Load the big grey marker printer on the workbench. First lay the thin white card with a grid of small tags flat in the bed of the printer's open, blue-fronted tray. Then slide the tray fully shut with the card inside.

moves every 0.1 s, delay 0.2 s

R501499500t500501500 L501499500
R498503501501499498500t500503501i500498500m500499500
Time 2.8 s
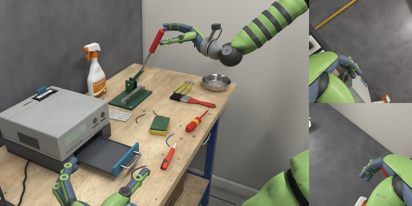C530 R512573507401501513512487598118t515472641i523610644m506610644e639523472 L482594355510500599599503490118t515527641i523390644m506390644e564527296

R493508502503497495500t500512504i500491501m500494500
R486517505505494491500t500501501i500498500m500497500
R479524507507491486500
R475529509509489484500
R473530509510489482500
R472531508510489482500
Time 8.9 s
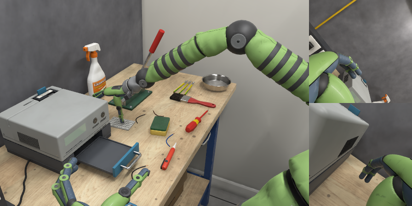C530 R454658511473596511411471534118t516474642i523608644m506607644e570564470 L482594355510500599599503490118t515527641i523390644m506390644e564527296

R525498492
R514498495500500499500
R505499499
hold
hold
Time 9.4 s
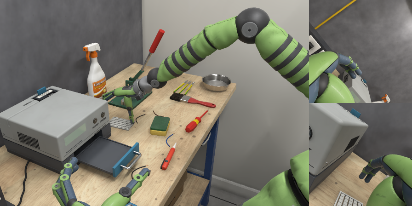C530 R465657506474596510410472535118t515474642i523608644m506607644e576554466 L482594355510500599599503490118t515527641i523390644m506390644e564526296

R500501500498500497500
R500504500497500493500
R499508501495500489500
R499511501495500486500
R498512502494500484500
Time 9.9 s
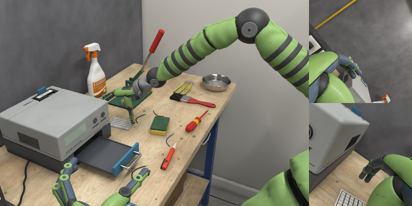C530 R466657506477597509410476535118t515474642i523608644m506607644e575555467 L482594355510500599599503490118t515527641i523390644m506390644e564526296

R498512502494500484500
R500514502495500489500
R501515501t500502501i500497500m500497500
R502513500t500508501i500492500m500492500
R501508499t500511503i500488500m500488500
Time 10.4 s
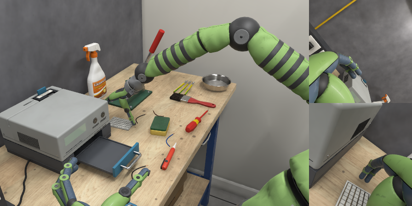C530 R466663506498600501407498536118t515474642i523608644m506607644e572563472 L482594355510500599599503490118t515527641i523390644m506390644e564526296

Rt499510503i500488500m500487501
Rt500511501i500496500m500494501
Rt500507503m500501501
Rt501505500
Ri500499500m500501500
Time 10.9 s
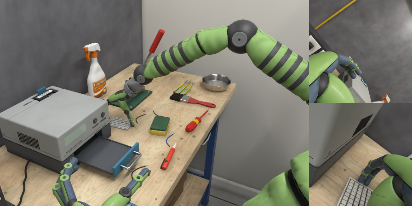C530 R465664506498600501407498536102t515480643i523596644m506598643e571565473 L482594355510499599599503490118t515527641i523390644m506390644e564526296

hold
hold
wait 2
R502507500500500499500
R502506500499500498500
R502505500499500497500
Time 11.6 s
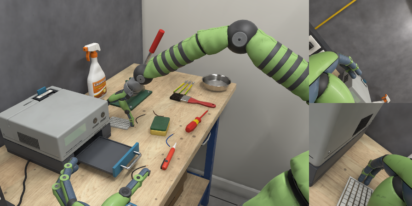C530 R465665506499600500407499536102t515482643i523598643m506599643e571565473 L482594355510499599599503490118t515527641i523390644m506390644e564527296

R502505501498500495500
R501504500498500494500t499503501m500499501
R501503501498500494500
R501503501497500493500e496513507
R500501501496500490500
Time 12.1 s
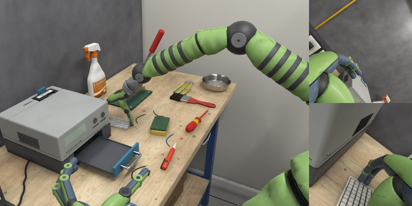C530 R465664506502600499407502536100t515483643i523598643m506599643e571566474 L482594355510500599599503490118t515527641i523390644m506390644e564527296

R499499502495500486500
R497497502494500483500
R498497502493500482500
R502498496493506485500
R508500488495513490500
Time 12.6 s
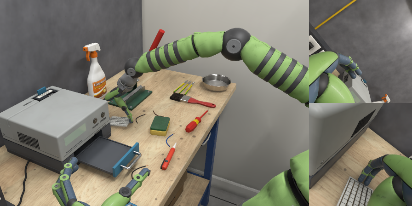C530 R464662507514599495408515536100t514483643i523597643m506598643e567573475 L482594355510500599599503490118t515527641i523390644m506390644e564526296

R512502482497519494500
R514503479498522496500
R513504479498523497500
R513504480498524497500
R513504480498524497500
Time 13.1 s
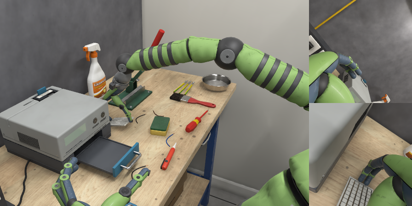C530 R466660502524596485418529550100t514484643i523598643m506599643e563577472 L482594355510499599599503490118t515527641i523390644m506390644e564526296

R513504481498523497500
R512504481498523497500
R511504482498523497500
R511504482497524497500
R511504482497524497500
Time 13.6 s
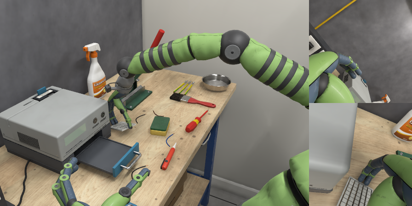C530 R470660494519595476439530573100t514484643i523598643m506599643e564570463 L482594355510499599599503490118t515527641i523390644m506390644e564526296

R511504483497524498500
R511504483497523498500t501502500
R510504484497523498500
R510504484497523498500
R510504485497524498500
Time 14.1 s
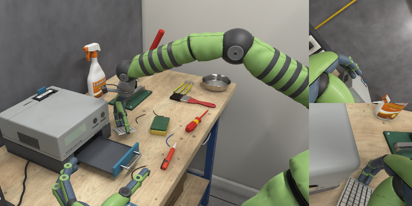C530 R473660487510595469467533589099t514484643i524598643m506599643e563566454 L482594355510499599599503490118t515527641i523390644m506390644e564526296

R511504486496524499500
R511504487496524499500
R511504487496524499500
R510504487496524499500
R510504487496524499500
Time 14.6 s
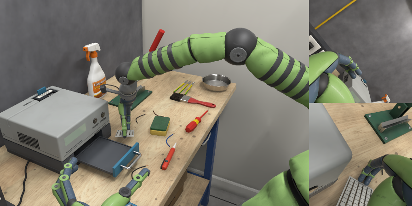C530 R475659481499594465498535594099t515484643i524598643m506599643e563564448 L482594355510499599599503490118t515527641i523390644m506390644e564526296

R509504487496524500500
R508504484497523500500
R504504479497520500500
R499504473497516500500
R496504477497510500500
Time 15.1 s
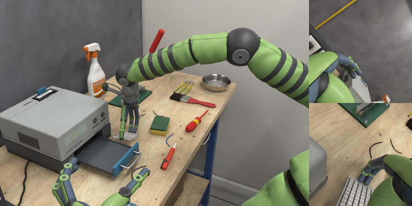C530 R477659476487593465529537588099t515484643i524598643m506598643e563563443 L482594355510499599599503490118t515527641i523390644m506390644e564526296

hold
hold
R501504497
hold
Rt500502500i499497501
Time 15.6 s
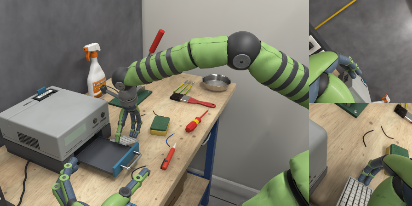C530 R476659470483593467541537583099t515484643i524598643m506599643e562564439 L482594355510500599599503490118t515527641i523390644m506390644e564526296

R501503496499500500500t500504500i499496501m500498500
R500501496500500500500i499495501m500497500
R500500495501500499500t500504501
R500499497501501499500
R500499498502501499500t500506501i500496500
R501499499
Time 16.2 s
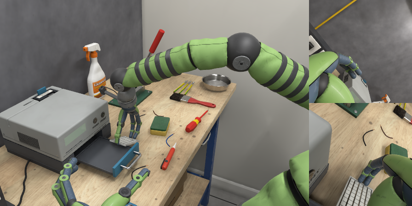C530 R476659469484593468542536584096t515486643i523596644m506597643e562565438 L482594355510499599599503490118t515527641i523390644m506390644e564526296

R501498498502500500500
R500497498502500499500t500504501i500497500m500497500
R499496497504499498500t500504502
R498495496506500497500t500504503
R496493490511500495500
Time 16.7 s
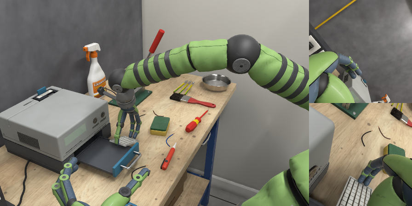C530 R476659468486595471543532584094t515487643i523595644m506597643e561566436 L482594355510500599599503490118t515527641i523390644m506390644e564526296

R493491484515500492500
R488491475519500490500
R484492468520499490500
R483494461519497492500
R484496457515493494500
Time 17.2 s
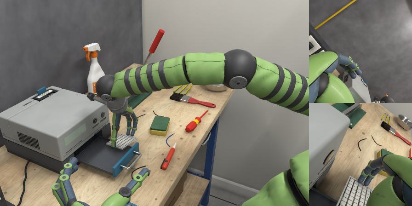C530 R473656463495599489545512589094t515487645i523595644m506597643e558573428 L482594355510500599599503490118t515527641i523390644m506390644e564526296

R487498459510491496500
R489500464504490498500
R493503475500493500500
R496505486497496501500
R499505495
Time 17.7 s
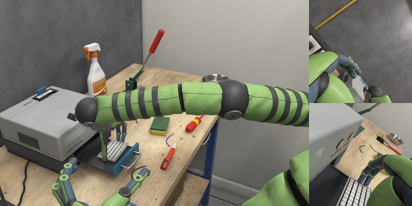C530 R467655448502600506536493593094t515487645i523595644m506597643e553590417 L482594355510500599599503490118t515527641i523390644m506390644e564526296

R501502499498500501500
hold
hold
R502500501500500500500
Rm500498500
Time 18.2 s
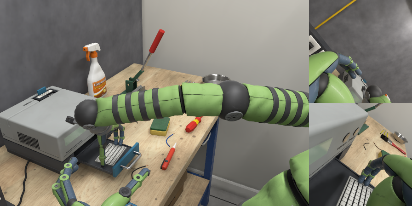C530 R466656445501600503534496594094t515487645i523595644m506597643e553590417 L482594355510500599599503490118t515527641i523390644m506390644e564526296

Rt500502500i500499500m500499500
Rt500500499i500501500m500501500
Rt500499498
R501500500t500498499i500502500m500502500
Rt500497499i500503500m500503500
Rt500495500i500506500m500506500
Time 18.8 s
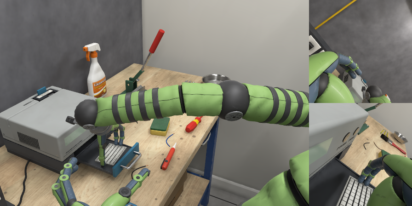C530 R466656445501600503534497594096t515486644i523596643m506598643e553590417 L482594355510499599599503490118t515527641i523390644m506390644e564526296

Rt501496500i500508500m500506500
Rt501496499i500507500m500504500
R502499501t501497499i500502500m500499500
Rt501497499i500499500
Rt500497499i500498500
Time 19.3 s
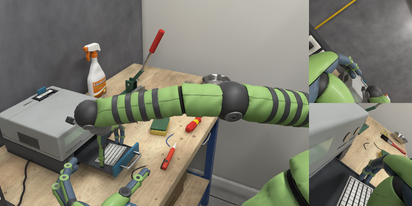C530 R466656445501600503534496594108t515481643i523605644m506605643e553590417 L482594355510500599599503490118t515527641i523390644m506390644e564526296

Rt500497499
R502497500
R502495500t500500499i500498500m500498500
R506486497501501504500t500505502i500492500m500492500
R513477494503501508500t500509502i500487500m500488500
R519469491505502513500t500516501i500487500m500488500
R527472486506503516500t500514500i500487500m500488500
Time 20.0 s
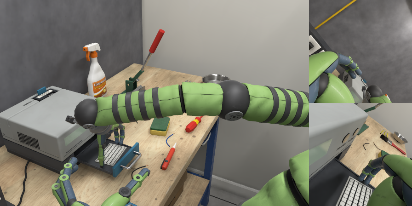C530 R466655445501600504534496594104t515481643i523600644m506600643e553589416 L482594355510500599599503490118t515527641i523390644m506390644e564526296

R533480482507504518500t500504499i500488500m500488500
R539489478507504519500t500502500i500488500m500488500
R543496475508504520500t500500498i500488500m500488500
R544500474508504521500t500507498i500489500m500488500
R545503474508504521500t500507500i500495500m500495500
